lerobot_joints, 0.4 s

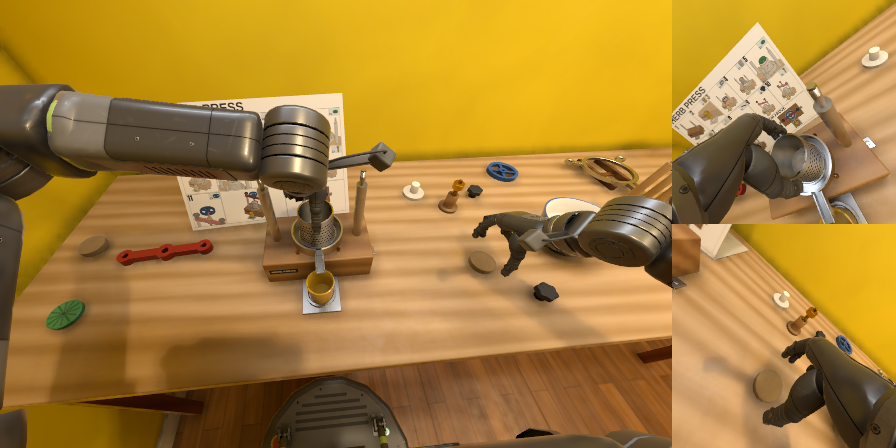R joints 105 98 -106 132 64 -56 37, 370 -378 57, 0 0 -100, 100 6 0, 85, tips 15 -3 124, 24 97 126, 6 96 125, -10 41 66, -22 39 59. L joints 112 20 -94 117 70 -91 100, 426 6 156, 0 0 -100, -100 -7 0, 75, tips 15 -4 125, 23 -96 127, 6 -93 125, -10 -43 56, -22 -42 51. Torso joints 262. Base. Head -5 45. Camera 105 -9 488, 65 -6 -76, -8 -100 0
{"right_j1.pos": 104.5, "right_j2.pos": 98.1, "right_j3.pos": -105.6, "right_j4.pos": 131.7, "right_j5.pos": 64.0, "right_j6.pos": -56.0, "right_j7.pos": 37.4, "right_grip.pos": 88, "right_thumb_x.pos": 14.7, "right_thumb_y.pos": -3.4, "right_thumb_z.pos": 124.3, "right_index_x.pos": 23.6, "right_index_y.pos": 96.9, "right_index_z.pos": 125.6, "right_middle_x.pos": 6.0, "right_middle_y.pos": 96.3, "right_middle_z.pos": 124.9, "right_ring_x.pos": -9.9, "right_ring_y.pos": 40.7, "right_ring_z.pos": 66.3, "right_little_x.pos": -21.6, "right_little_y.pos": 38.8, "right_little_z.pos": 59.5, "left_j1.pos": 111.8, "left_j2.pos": 20.4, "left_j3.pos": -94.2, "left_j4.pos": 116.8, "left_j5.pos": 69.8, "left_j6.pos": -90.7, "left_j7.pos": 100.4, "left_grip.pos": 78, "left_thumb_x.pos": 15.4, "left_thumb_y.pos": -4.4, "left_thumb_z.pos": 124.5, "left_index_x.pos": 23.2, "left_index_y.pos": -95.7, "left_index_z.pos": 127.2, "left_middle_x.pos": 6.2, "left_middle_y.pos": -93.0, "left_middle_z.pos": 125.4, "left_ring_x.pos": -9.8, "left_ring_y.pos": -43.1, "left_ring_z.pos": 55.8, "left_little_x.pos": -22.0, "left_little_y.pos": -42.0, "left_little_z.pos": 50.9, "t1.pos": 261.8, "forward.pos": 0.0, "left.pos": 0.0, "turn_left.pos": 0.0, "pan.pos": -4.7, "tilt.pos": 45.4}

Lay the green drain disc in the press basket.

{"right_j1.pos": 104.5, "right_j2.pos": 98.0, "right_j3.pos": -105.7, "right_j4.pos": 131.7, "right_j5.pos": 63.8, "right_j6.pos": -55.9, "right_j7.pos": 37.6, "right_grip.pos": 88, "right_thumb_x.pos": 14.8, "right_thumb_y.pos": -3.3, "right_thumb_z.pos": 124.3, "right_index_x.pos": 23.6, "right_index_y.pos": 96.6, "right_index_z.pos": 124.8, "right_middle_x.pos": 6.0, "right_middle_y.pos": 96.5, "right_middle_z.pos": 124.9, "right_ring_x.pos": -9.9, "right_ring_y.pos": 40.7, "right_ring_z.pos": 65.8, "right_little_x.pos": -21.0, "right_little_y.pos": 38.8, "right_little_z.pos": 59.2, "left_j1.pos": 118.1, "left_j2.pos": 25.8, "left_j3.pos": -88.1, "left_j4.pos": 116.3, "left_j5.pos": 78.5, "left_j6.pos": -93.9, "left_j7.pos": 93.3, "left_grip.pos": 93, "left_thumb_x.pos": 15.3, "left_thumb_y.pos": 3.8, "left_thumb_z.pos": 124.6, "left_index_x.pos": 23.2, "left_index_y.pos": -103.7, "left_index_z.pos": 125.2, "left_middle_x.pos": 6.2, "left_middle_y.pos": -97.5, "left_middle_z.pos": 125.3, "left_ring_x.pos": -9.7, "left_ring_y.pos": -40.9, "left_ring_z.pos": 64.4, "left_little_x.pos": -21.7, "left_little_y.pos": -40.6, "left_little_z.pos": 56.7, "t1.pos": 262.6, "forward.pos": -0.1, "left.pos": -0.1, "turn_left.pos": 0.0, "pan.pos": -4.8, "tilt.pos": 45.4}
